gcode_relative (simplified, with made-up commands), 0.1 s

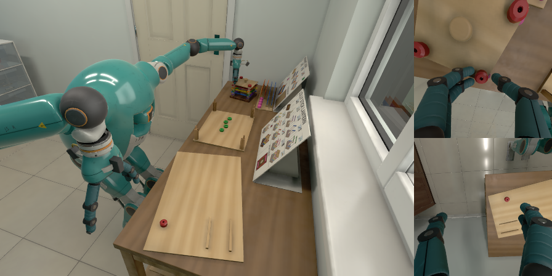R 365 -471 251, 0 0 -100, 0 100 0, 126, tips 0 -75 146, 12 74 147, -12 74 147. L 401 728 124, 1 -1 -100, 18 -98 1, 30, tips 0 24 146, 12 -23 146, -12 -23 147. Base. Camera 667 -733 666, -24 78 -57, 95 31 3

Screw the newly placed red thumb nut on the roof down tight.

T2 G91 G1 X0.2 Y1.2 Z0.3 A-0.4 B0.3 C10.9 S29.0
T2 M100 (thumb) 0.0 -0.9 -0.1
